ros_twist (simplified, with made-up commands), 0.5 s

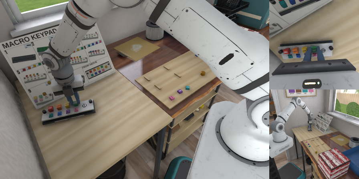R 676 81 47, 1 0 -100, -70 -71 -1, 17. Base. Camera 202 366 577, 37 -61 -70, -87 -49 -4

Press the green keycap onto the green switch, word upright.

twist: {linear: {x: -0.002, y: 0.001, z: 0.001}, angular: {x: 0.00, y: 0.00, z: 0.00}}
gripper: {position: 0.032}
cmd_vel: {linear: {x: 0.000, y: 0.000}, angular: {z: 0.000}}
